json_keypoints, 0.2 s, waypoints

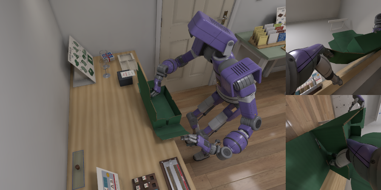R 499 -149 831, 69 -12 -71, 0 99 -17, 0, tips 16 41 124, 21 54 125, 5 51 125, -11 46 119. L 404 301 849, 75 -49 -44, -37 24 -90, 86, tips 15 4 125, 21 -97 127, 4 -97 125, -13 -97 122. Base. Camera 781 787 1820, -17 -68 -71, -97 26 -2
{"right": {"points": [416.1, -134.2, 916.1, 499.0, -158.8, 832.3, 499.0, -139.1, 828.9], "thumb": [16.1, 40.9, 124.3], "index": [21.1, 54.4, 125.2], "middle": [4.6, 50.6, 124.7], "ring": [-11.4, 46.0, 118.7]}, "left": {"points": [313.7, 360.3, 901.3, 384.6, 313.8, 801.3, 423.2, 288.4, 896.3], "thumb": [15.3, 3.8, 124.6], "index": [21.1, -97.0, 126.9], "middle": [3.6, -96.6, 125.2], "ring": [-12.7, -97.3, 121.6]}, "base": [0.0, 0.0, 0.000]}

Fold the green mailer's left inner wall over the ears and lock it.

{"right": {"points": [416.6, -133.7, 913.2, 499.2, -158.4, 829.2, 499.2, -138.7, 825.8], "thumb": [15.9, 72.4, 107.9], "index": [19.4, 34.8, 115.9], "middle": [4.6, 44.4, 121.1], "ring": [-10.9, 42.8, 117.1]}, "left": {"points": [334.4, 343.7, 932.9, 400.9, 289.7, 838.1, 432.5, 263.7, 915.6], "thumb": [15.3, -7.5, 124.7], "index": [20.9, -91.6, 125.4], "middle": [4.1, -84.5, 125.2], "ring": [-12.7, -85.1, 121.6]}, "base": [0.0, -0.1, 0.000]}
